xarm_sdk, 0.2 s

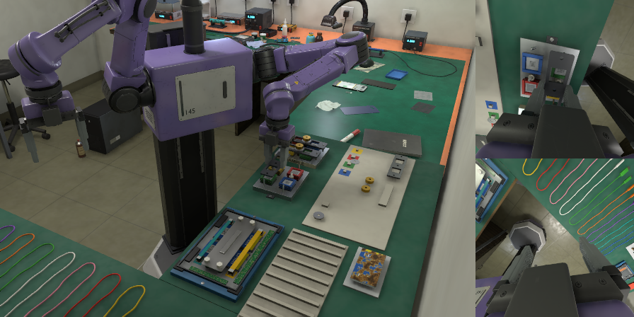R 365 -459 1090, 0 0 -100, 0 -100 0, 94. L 350 120 873, 0 1 -100, -83 -56 0, 40. Base. Camera 1260 -489 1563, -75 40 -53, 47 88 -1
right.set_servo_cartesian([365.0, -459.5, 1089.6, 180.0, 0.0, 0.0])
right.set_gripper_position(850)
left.set_servo_cartesian([349.8, 120.1, 872.8, -179.7, 0.2, -56.2])
left.set_gripper_position(357)
base.move(0.0, 0.0, 0.0)

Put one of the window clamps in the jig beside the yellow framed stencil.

right.set_servo_cartesian([365.1, -459.3, 1089.7, 180.0, 0.0, 0.0])
left.set_servo_cartesian([343.9, 114.0, 869.7, -180.1, 0.2, -56.3])
left.set_gripper_position(285)
